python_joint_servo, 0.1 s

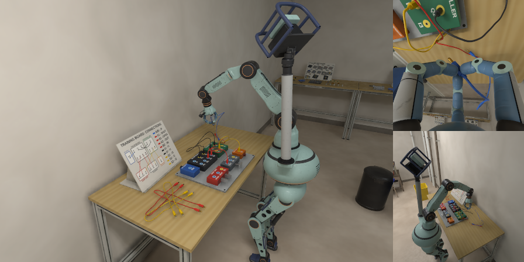R joints -6 29 90 -15 67 56, 486 -6 1007, -17 -24 -95, 74 -67 4, 8, tips 0 -10 131, 12 5 132, -12 5 132. Torso joints 290. Base. Camera -302 1486 1661, 49 -78 -39, -85 -53 0
arm.servo_j([-0.105, 0.505, 1.571, -0.262, 1.161, 0.980])
arm.gripper.move(0.008)
arm.move_thumb(0.000, -0.010, 0.131)
arm.move_index(0.012, 0.005, 0.132)
arm.move_middle(-0.012, 0.005, 0.132)
torso.move(0.290)
base.move(0.000, 0.000, 0.000)

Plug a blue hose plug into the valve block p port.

arm.servo_j([-0.255, 0.526, 1.549, -0.352, 1.154, 1.221])
arm.gripper.move(0.000)
arm.move_thumb(0.000, -0.011, 0.132)
arm.move_index(0.001, 0.004, 0.125)
arm.move_middle(-0.002, 0.004, 0.126)
